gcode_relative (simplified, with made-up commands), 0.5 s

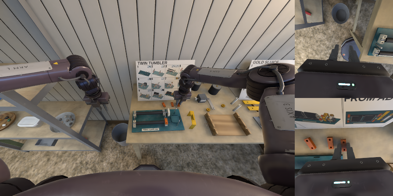R 582 -236 27, 0 0 -100, 10 -99 0, 15. L 459 259 137, 0 0 -100, 4 -100 0, 30. Base. Head 0 50. Camera 134 1 625, 64 0 -77, 0 -100 0

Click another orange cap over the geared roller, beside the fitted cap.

T1 G91 G1 X-9.0 Y13.1 Z78.3 A0.0 B-0.1 C-0.5 S0.0
T2 G91 G1 X-0.3 Y-0.2 Z0.2
